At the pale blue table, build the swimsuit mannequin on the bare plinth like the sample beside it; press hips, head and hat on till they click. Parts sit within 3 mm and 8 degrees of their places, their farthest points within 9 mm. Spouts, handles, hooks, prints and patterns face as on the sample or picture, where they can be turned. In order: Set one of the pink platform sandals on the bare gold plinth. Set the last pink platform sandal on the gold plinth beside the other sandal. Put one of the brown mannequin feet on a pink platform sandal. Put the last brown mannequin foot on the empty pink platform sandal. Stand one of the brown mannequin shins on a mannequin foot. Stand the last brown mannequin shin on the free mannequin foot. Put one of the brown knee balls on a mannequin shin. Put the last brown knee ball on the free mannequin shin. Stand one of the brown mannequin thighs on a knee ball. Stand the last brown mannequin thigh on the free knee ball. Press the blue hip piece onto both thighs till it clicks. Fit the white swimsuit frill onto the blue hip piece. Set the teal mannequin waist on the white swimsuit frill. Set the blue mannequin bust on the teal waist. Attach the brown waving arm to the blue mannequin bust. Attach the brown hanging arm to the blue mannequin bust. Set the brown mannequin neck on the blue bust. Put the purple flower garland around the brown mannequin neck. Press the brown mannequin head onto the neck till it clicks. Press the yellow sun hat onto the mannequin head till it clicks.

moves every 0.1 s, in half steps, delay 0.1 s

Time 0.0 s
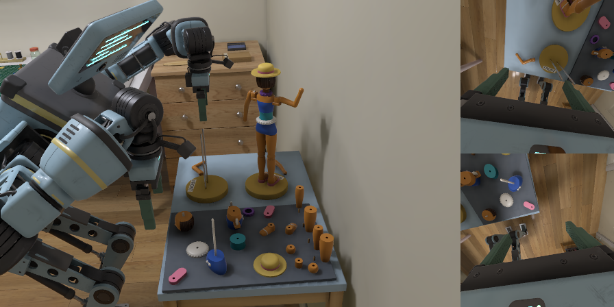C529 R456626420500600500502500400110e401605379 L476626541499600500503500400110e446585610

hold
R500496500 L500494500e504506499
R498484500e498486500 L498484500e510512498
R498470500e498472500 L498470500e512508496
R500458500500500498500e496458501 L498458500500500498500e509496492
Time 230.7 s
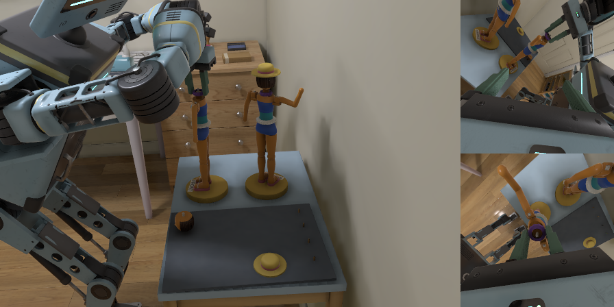C529 R475603521505599514593500463033e458570440 L463596581505544410428439467110e394586667

R500516498
hold
hold
hold
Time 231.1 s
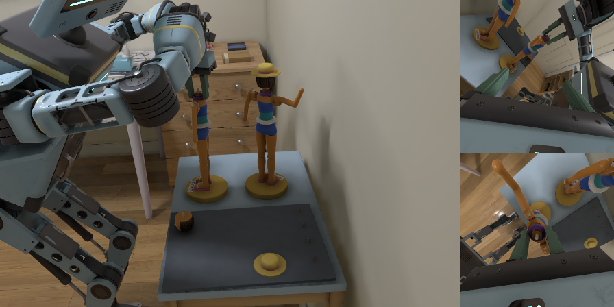C529 R475606521506599514593500463033e458572440 L463596581505544410428439467110e394586667

R500502500500500500529
hold
hold
hold
hold
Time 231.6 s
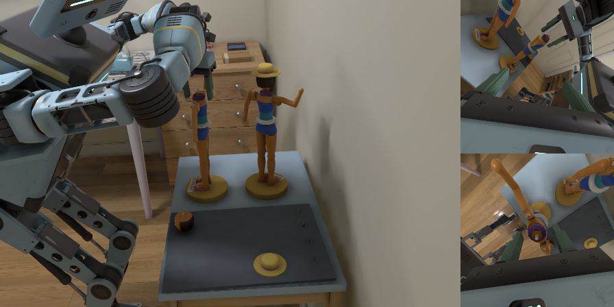C529 R475606521506599514593500463062e458572440 L463596581505544410428439467110e394586667

hold
R500490500
R500472502
R496468488498502502500
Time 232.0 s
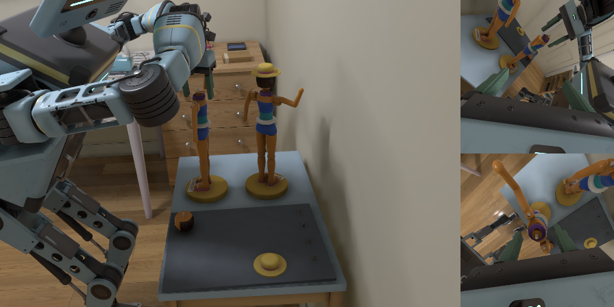C529 R475604521506599514593500463062e458571440 L463596581505544410428439467110e394586667

R491482467496506503500
R485510442496510503500e486502450
R480540424494512503500e481516430
R479560416495512505500
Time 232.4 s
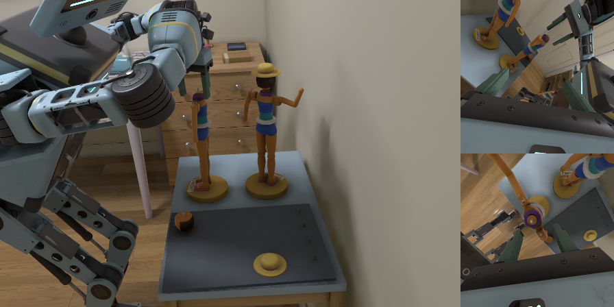C529 R472603512505599512591501458062e457570435 L463596581505544410428439467110e394586667

R477568419495514505500
R477570423494514503500
R480572428492512503500
R481574432492510503500
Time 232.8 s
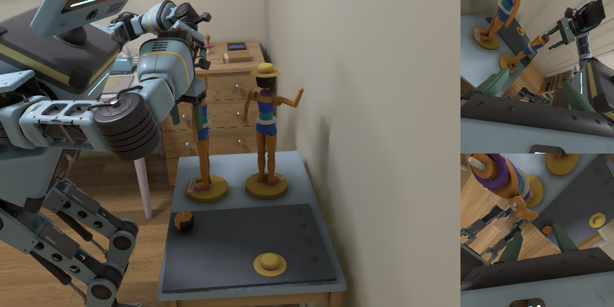C529 R468616496503600508587501450062e451578418 L463596581505544410428439467110e394587667

R484578438494510503500e465534443
R485580444496510503500
R486582450496508503500
R487586456496506503500
